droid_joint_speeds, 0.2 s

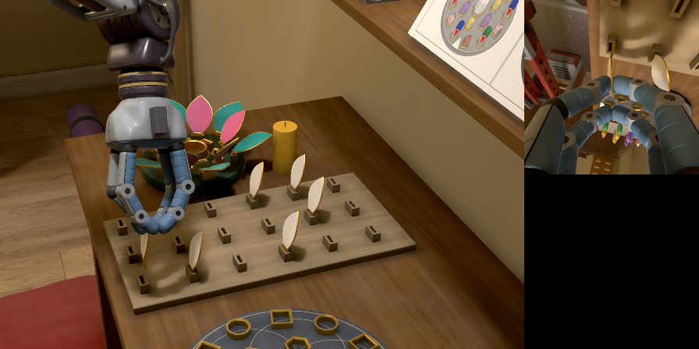R joints 64 17 113 -26 73 29, 392 -398 110, -52 11 -84, 12 -97 -20, 0, tips 18 -6 146, 18 8 146, -18 6 146, -18 -6 146. Torso joints 198. Base. Camera -420 -248 678, 80 -29 -52, -34 -94 0

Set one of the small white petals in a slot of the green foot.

[0.03, -0.08, -0.26, 0.40, -0.02, 0.72, 1.00, 0.000, 0.000, 0.000, 0.000, 0.000, 0.000, 0.000, 0.000, 0.000, 0.000, 0.000, 0.000, 0.000, 0.000, 0.000, 0.00]
